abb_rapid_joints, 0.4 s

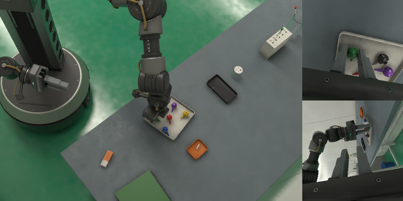R joints 72 -10 -112 91 18 -24 -20, 406 333 147, 20 97 -12, 4 -13 -99, 18. L joints -65 114 28 75 -55 19 156, 435 666 22, 0 0 -100, -84 55 0, 22. Torso joints 739. Camera 928 605 1246, -42 3 -91, -7 100 7
T_ROB_R: MoveAbsJ [72.5,-10.5,-111.8,90.5,18.2,-23.9,-19.9], vmax, fine, tool0;
T_ROB_R: g_MoveTo 17.9;
T_ROB_L: MoveAbsJ [-64.5,113.9,28.0,74.9,-54.7,19.3,156.2], vmax, fine, tool0;
T_ROB_L: g_MoveTo 22.3;
Set_torso [738.6];

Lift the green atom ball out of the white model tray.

T_ROB_R: MoveAbsJ [73.5,-11.0,-113.5,90.3,20.0,-24.0,-22.6], vmax, fine, tool0;
T_ROB_L: MoveAbsJ [-61.0,113.5,27.2,75.9,-57.2,19.3,154.6], vmax, fine, tool0;
T_ROB_L: g_MoveTo 0.0;
